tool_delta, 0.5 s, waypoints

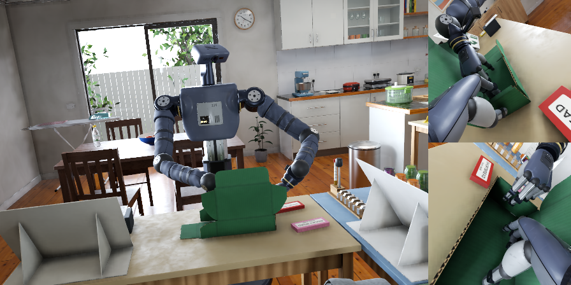R 43 646 1345, -1 100 -1, 100 1 -4, 68, tips 13 -8 124, 14 106 123, 6 44 74, -10 40 66, -21 39 59. L 179 618 1374, -14 99 -4, 99 14 8, 4, tips 15 -38 124, 23 -57 124, 6 -58 123, -11 -45 57, -22 -42 51. Base. Camera 659, -2 21 98, 100 9 0

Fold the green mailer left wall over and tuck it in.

R500498517499502500486t501516503i502501499m500500500r500501499l501500499 L502503517500503499496t501495499i499502500m500501500r500501499l501501501 B500500500
